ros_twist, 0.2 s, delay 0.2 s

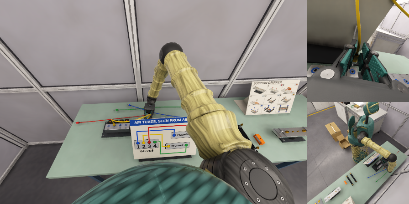R 566 -246 131, -78 62 -5, 62 79 0, 15. Base. Head -30 46. Camera 120 -41 835, 60 -35 -72, -50 -87 0

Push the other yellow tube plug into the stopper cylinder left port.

twist: {linear: {x: 0.012, y: 0.027, z: -0.055}, angular: {x: 0.00, y: 0.00, z: 0.00}}
gripper: {position: 0.000}
cmd_vel: {linear: {x: 0.000, y: 0.000}, angular: {z: 0.00}}
head: {pan: 0.00, tilt: 0.00}
